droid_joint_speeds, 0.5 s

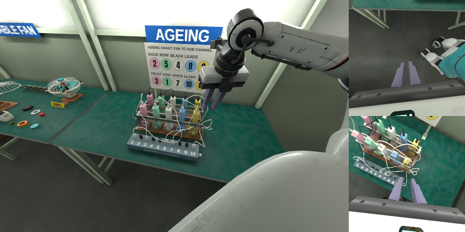R joints 131 76 -109 126 -84 97 -107, 384 -352 283, 23 -11 -97, -42 -91 0, 28. L joints 120 67 -85 120 117 -111 25, 329 292 341, 0 0 -100, -56 -83 0, 14. Torso joints 388. Base. Head -31 42. Camera 141 -43 564, 63 -39 -67, -52 -85 0

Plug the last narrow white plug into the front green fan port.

done
